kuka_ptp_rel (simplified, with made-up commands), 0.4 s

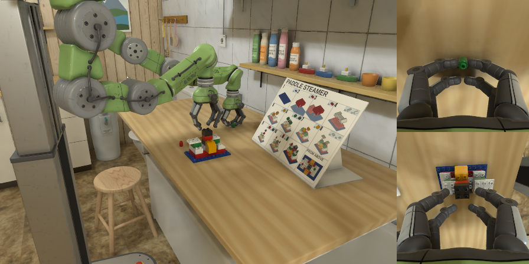R joints -29 -14 81 47 120 149 -38, 452 7 983, -1 0 -100, -99 -11 1, 47, tips 18 -32 146, 18 31 146, -18 18 146, -18 -20 146. L joints 6 55 -8 41 146 107 148, 669 259 865, 0 0 -100, -99 -13 0, 13, tips 18 14 131, 18 -15 131, -18 -10 131, -18 10 131. Torso joints 763. Base. Camera 132 -988 1360, 26 89 -36, 96 -29 -2

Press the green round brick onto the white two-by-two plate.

R: PTP_REL {A1 12.33, A2 -9.93, A3 9.01, A4 2.94, A5 -3.53, A6 4.38, A7 -3.70}
R: GRIP(40.0)
R: SET_thumb({thumb_x 0.0, thumb_y 6.4, thumb_z 0.1})
R: SET_index({index_x 0.0, index_y -4.4, index_z -0.2})
R: SET_middle({middle_x 0.0, middle_y 0.9, middle_z 0.9})
L: PTP_REL {A1 0.03, A2 0.07, A3 -0.04, A4 -0.11, A5 0.06, A6 -0.09, A7 0.01}
L: GRIP(6.8)
L: SET_thumb({thumb_x 0.0, thumb_y -6.3, thumb_z -2.0})
L: SET_index({index_x 0.0, index_y 7.6, index_z -2.7})
L: SET_middle({middle_x 0.0, middle_y 5.5, middle_z -2.8})
L: SET_ring({ring_x 0.0, ring_y -5.5, ring_z -2.8})
